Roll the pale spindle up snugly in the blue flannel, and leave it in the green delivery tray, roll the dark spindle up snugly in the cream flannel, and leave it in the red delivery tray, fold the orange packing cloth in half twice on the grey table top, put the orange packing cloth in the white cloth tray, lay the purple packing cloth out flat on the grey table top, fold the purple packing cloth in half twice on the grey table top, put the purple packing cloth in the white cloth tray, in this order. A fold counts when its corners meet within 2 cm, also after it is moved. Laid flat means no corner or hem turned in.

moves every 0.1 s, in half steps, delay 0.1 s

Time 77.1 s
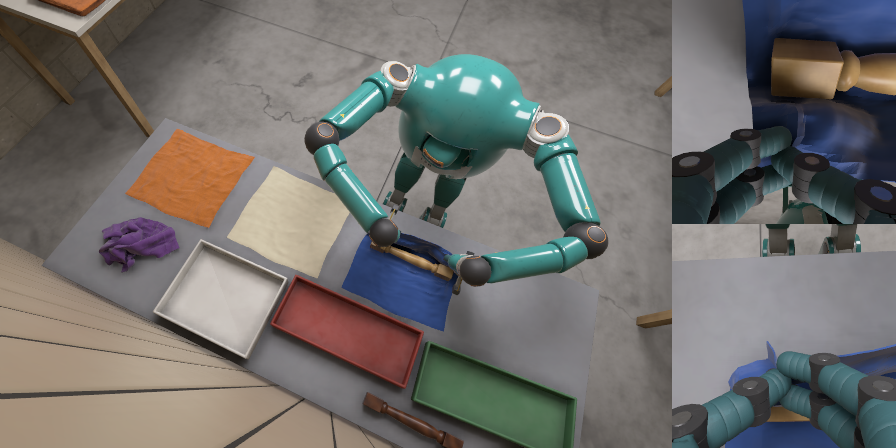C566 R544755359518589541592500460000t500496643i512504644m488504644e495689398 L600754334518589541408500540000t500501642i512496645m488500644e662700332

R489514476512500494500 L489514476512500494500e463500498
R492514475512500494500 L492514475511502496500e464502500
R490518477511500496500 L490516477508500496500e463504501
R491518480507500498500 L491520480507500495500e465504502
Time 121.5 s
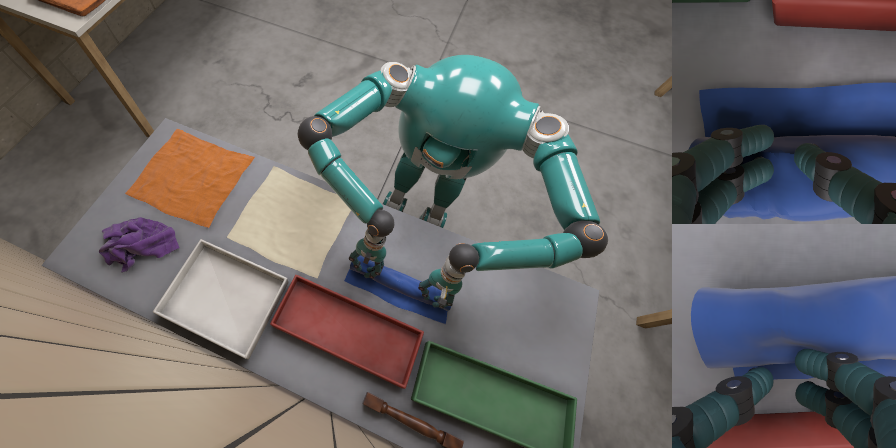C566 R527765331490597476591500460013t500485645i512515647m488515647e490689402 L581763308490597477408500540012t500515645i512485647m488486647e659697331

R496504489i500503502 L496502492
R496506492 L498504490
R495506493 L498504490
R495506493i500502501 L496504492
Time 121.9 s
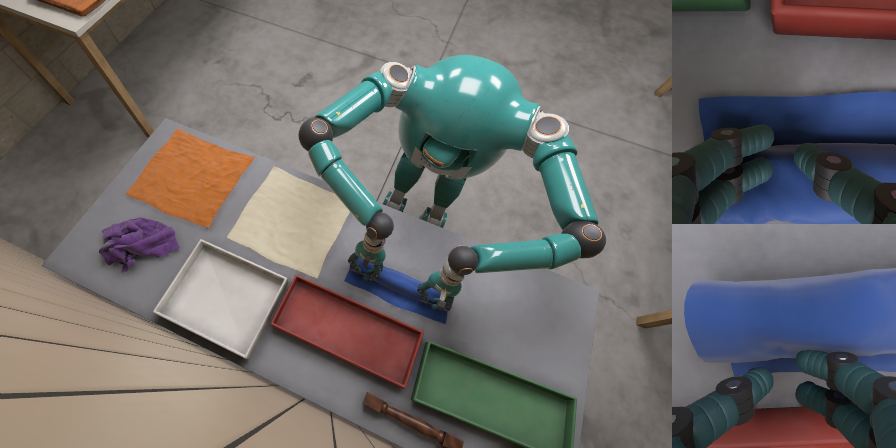C566 R526764329490597476591500460013t500485645i512516647m488515647e491690402 L580763306490597477408500540013t500515645i512485647m488486647e659698331

R495506493 L496504492
R497506495 L496504492m500498500
R497506495 L496506492
R498506493i500501500 L496506492
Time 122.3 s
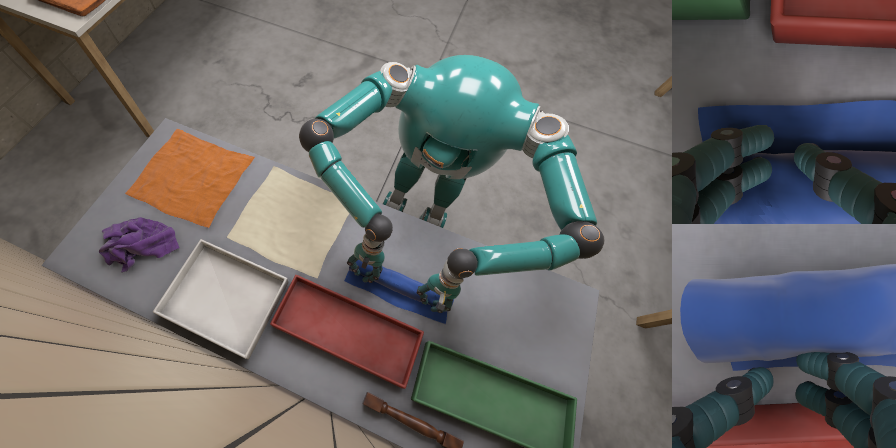C566 R526765328490597476591500459014t500485645i512516648m488515647e491690401 L579763304490597477408500540013t500515645i512485647m488485647e658698331

R498506493i500500501 L498504493
R497506495i500499500 L498504493
R497506495 L498504493m500499501
R498508496 L498506493
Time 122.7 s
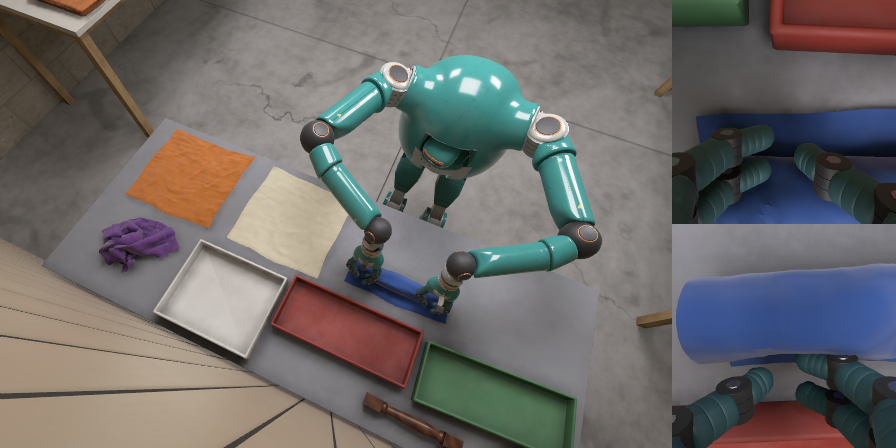C566 R525765326489597476591500460013t500485645i512516648m488515647e492691401 L578764303490597477408500540013t500515645i512485647m488484647e657699331

R498508496 L498506493m500500501
R497506495i500499499 L497504495
R497504495 L497504495
R499506494 L497506495
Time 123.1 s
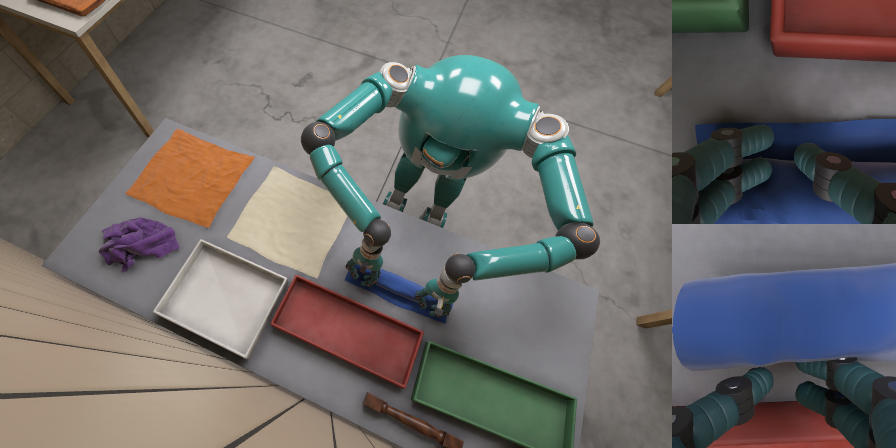C566 R524766325489597476591500459013t500485645i512515647m488515647e493692400 L578765302490597477408500540013t500515645i512485647m488485647e656699331

R499508494 L498508496m500500499
R498510493 L498508496
R497512495 L498508493m500501499
R497512495 L498508493
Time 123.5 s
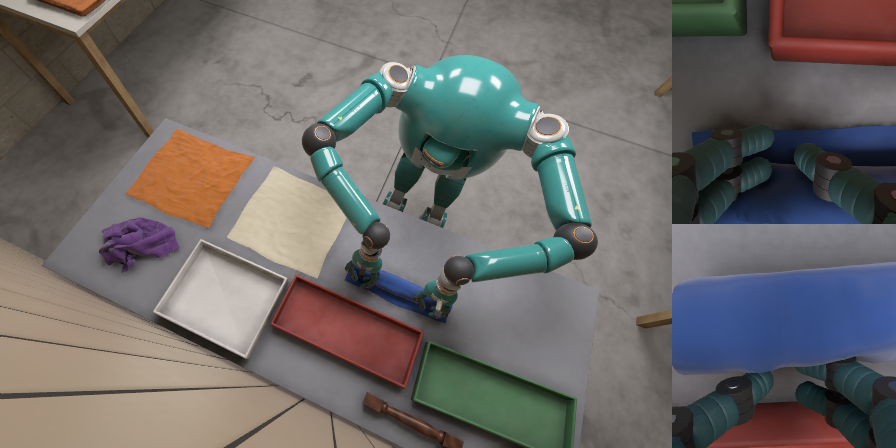C566 R524768324489597476591500459013t500485645i512514646m488515647e493693399 L577766300490597477408500540013t500515645i512485647m488485647e655700331

R498510496 L498510496
R498506496 L497512497
R500504497 L498510499
hold
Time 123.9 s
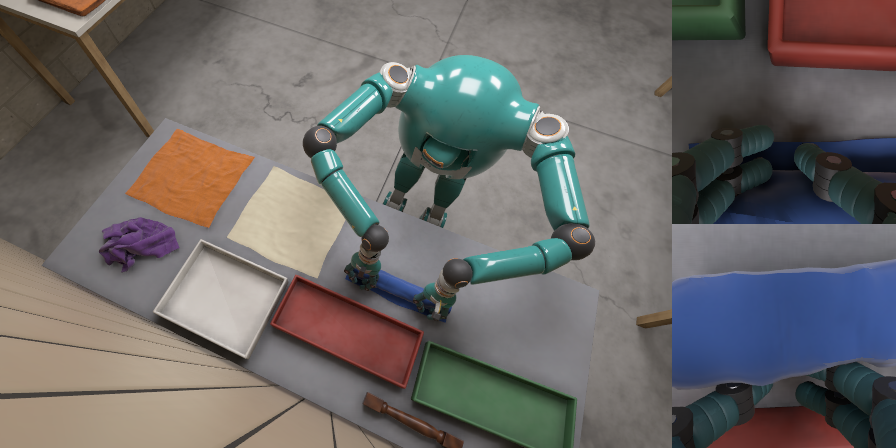C566 R523770323489597476591500460013t500485645i512514646m488515647e494694399 L577768299490597477408500540013t500515645i512485647m488485646e654701331

L501502498
Ri500501501
hold
R498500499 L498498499
R497496495 L497496495
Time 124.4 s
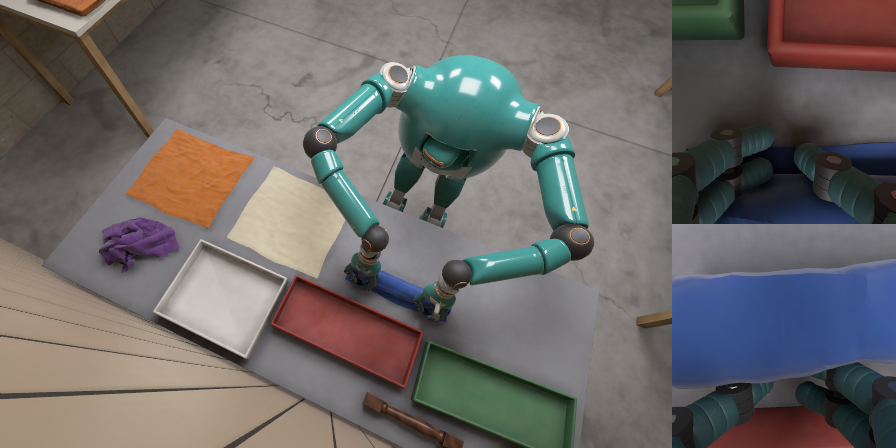C566 R523770323489597476591500460013t500485645i512515647m488515647e494694399 L577769299490597477408500540013t500515645i512485647m488486646e654702331

R496492489500498500500 L495492491
R496488486 L494488488
R496482489i500499499 L496482489499500502500
R498476496 L498476496
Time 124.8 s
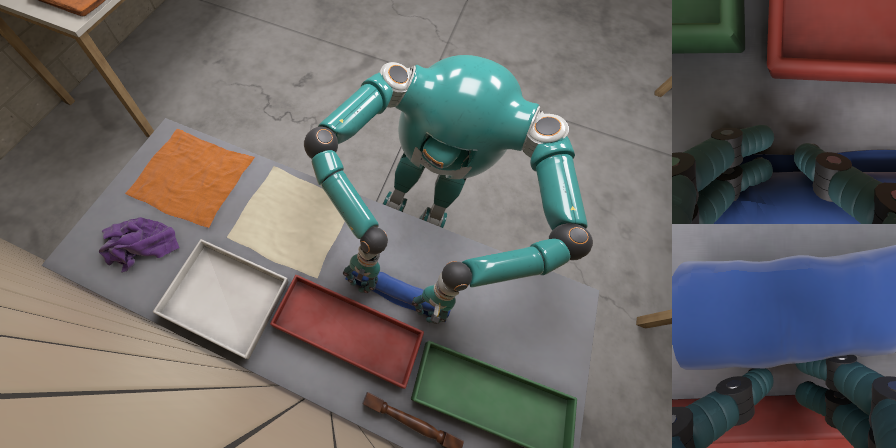C566 R522768321489597476592500460013t500485645i512515647m488515647e495694398 L576767297490597477408500540013t500515645i512485647m488486646e653701331

R500472503 L502470501
R502472507 L502472504
R502476510 L504476508
R506480515 L506480515
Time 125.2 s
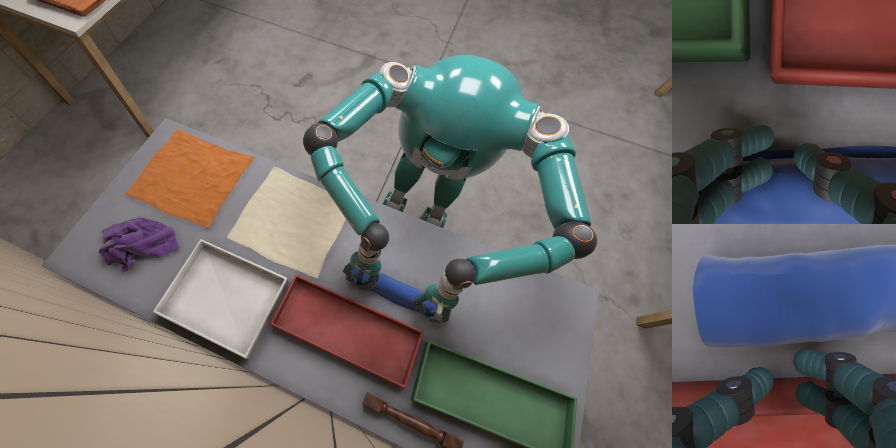C566 R523762321489597476592500460012t500485645i512514646m488515647e494691399 L576761297489597476408500540013t500515645i512485647m488486646e654698331

R509486520 L509484520
R510490523 L511490522
R509492520 L509494520
R507496516 L507496516
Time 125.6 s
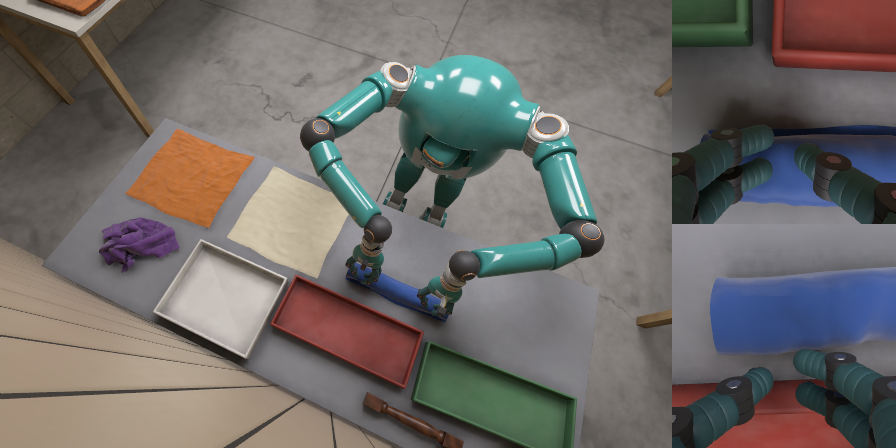C566 R524759325489597476592500460012t500485645i512514646m488515647e492689401 L578758302489596476408500540013t500515645i512485647m488486646e657696331

R504498511e499488504 L504498511
Re502490501
hold
hold
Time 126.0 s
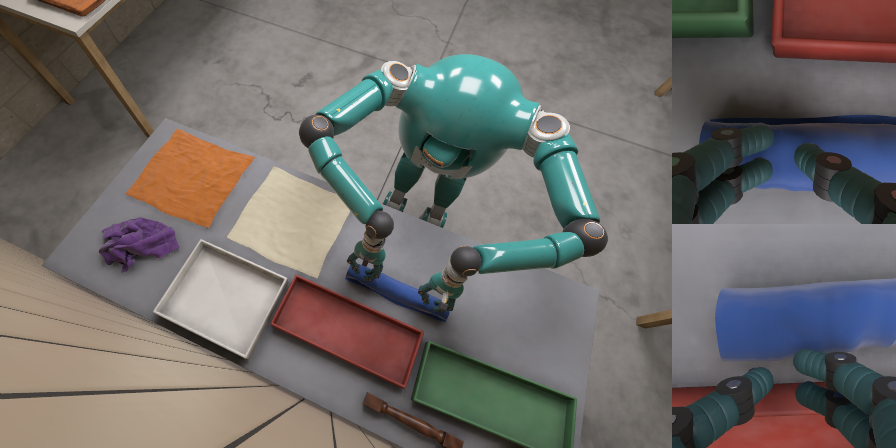C566 R525759327489597476592500460012t500485645i512514646m488515647e492687402 L579757303489596476408500540013t500515645i512485647m488486646e658695331

hold
hold
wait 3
R500504497 L501504498
R498508496 L500506497
